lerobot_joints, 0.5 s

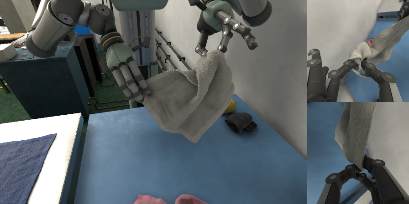R joints 27 31 -32 122 -70 -57 126, 556 -74 1129, 64 33 -70, 77 -21 60, 0, tips 0 -3 144, 23 -7 142, 0 13 149, -23 -9 141. L joints 42 40 -36 133 -81 -57 159, 564 117 1226, 77 -26 -58, -63 -42 -65, 2, tips 0 15 144, 23 -89 140, 0 -5 146, -23 -77 145. Torso joints 936. Base. Camera 904 -99 1378, -77 14 -62, 19 98 -2
{"right_j1.pos": 27.3, "right_j2.pos": 31.0, "right_j3.pos": -31.5, "right_j4.pos": 122.4, "right_j5.pos": -69.9, "right_j6.pos": -57.0, "right_j7.pos": 125.6, "right_grip.pos": 0, "right_thumb_x.pos": 0.0, "right_thumb_y.pos": -3.2, "right_thumb_z.pos": 143.7, "right_index_x.pos": 23.0, "right_index_y.pos": -7.0, "right_index_z.pos": 141.8, "right_middle_x.pos": 0.0, "right_middle_y.pos": 13.5, "right_middle_z.pos": 149.1, "right_ring_x.pos": -23.0, "right_ring_y.pos": -9.4, "right_ring_z.pos": 140.7, "left_j1.pos": 41.6, "left_j2.pos": 39.8, "left_j3.pos": -35.7, "left_j4.pos": 132.7, "left_j5.pos": -81.3, "left_j6.pos": -56.9, "left_j7.pos": 159.2, "left_grip.pos": 2, "left_thumb_x.pos": 0.0, "left_thumb_y.pos": 14.7, "left_thumb_z.pos": 144.4, "left_index_x.pos": 23.0, "left_index_y.pos": -88.6, "left_index_z.pos": 140.3, "left_middle_x.pos": 0.0, "left_middle_y.pos": -4.9, "left_middle_z.pos": 146.1, "left_ring_x.pos": -23.0, "left_ring_y.pos": -77.4, "left_ring_z.pos": 145.0, "t1.pos": 935.8, "forward.pos": 0.0, "left.pos": 0.0, "turn_left.pos": 0.0}

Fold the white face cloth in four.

{"right_j1.pos": 36.7, "right_j2.pos": 33.6, "right_j3.pos": -38.1, "right_j4.pos": 125.2, "right_j5.pos": -80.3, "right_j6.pos": -58.6, "right_j7.pos": 135.5, "right_grip.pos": 0, "right_thumb_x.pos": 0.0, "right_thumb_y.pos": 16.3, "right_thumb_z.pos": 131.4, "right_index_x.pos": 23.0, "right_index_y.pos": -9.0, "right_index_z.pos": 140.5, "right_middle_x.pos": 0.0, "right_middle_y.pos": -8.2, "right_middle_z.pos": 140.0, "right_ring_x.pos": -23.0, "right_ring_y.pos": -10.5, "right_ring_z.pos": 140.5, "left_j1.pos": 50.9, "left_j2.pos": 44.5, "left_j3.pos": -48.6, "left_j4.pos": 132.1, "left_j5.pos": -78.4, "left_j6.pos": -54.8, "left_j7.pos": 154.0, "left_grip.pos": 0, "left_thumb_x.pos": 0.0, "left_thumb_y.pos": -9.0, "left_thumb_z.pos": 132.3, "left_index_x.pos": 23.0, "left_index_y.pos": -88.4, "left_index_z.pos": 140.1, "left_middle_x.pos": 0.0, "left_middle_y.pos": 29.2, "left_middle_z.pos": 122.4, "left_ring_x.pos": -23.0, "left_ring_y.pos": -78.3, "left_ring_z.pos": 144.6, "t1.pos": 934.8, "forward.pos": 0.0, "left.pos": 0.1, "turn_left.pos": 0.0}
